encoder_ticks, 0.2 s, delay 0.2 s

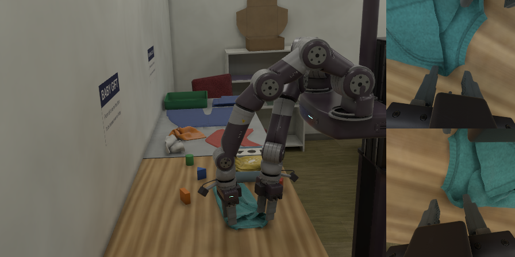R joints -58 62 49 36 -11 31 43, 330 191 50, 11 -2 -99, 41 -91 6, 43. L joints 3 54 56 46 5 28 -173, 453 199 42, -7 -5 -100, -25 97 -3, 43. Torso joints 822. Base. Camera 527 1400 734, 3 -96 -29, -100 -1 -5
1393,2757,2601,2454,1919,2406,2532,43,2079,2667,2685,2568,2110,2365,74,43,822,0,0,2048

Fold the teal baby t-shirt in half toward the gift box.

1393,2768,2597,2449,1918,2404,2534,43,2081,2670,2738,2493,2115,2381,68,43,822,0,0,2048
